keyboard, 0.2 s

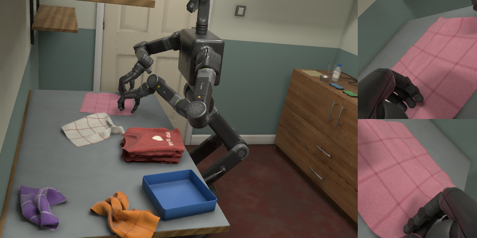R -201 768 2013, -1 100 -1, -89 -2 -46, 0, tips 15 37 123, 26 47 125, 4 53 125, -13 47 121, -28 49 109. L -162 757 1786, -16 99 4, 96 17 -22, 36, tips 15 -21 124, 21 -72 126, 4 -72 125, -12 -72 122, -28 -75 109. Base. Camera 784, 5 40 92, 99 -13 0

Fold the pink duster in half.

L> f1 j1 x1
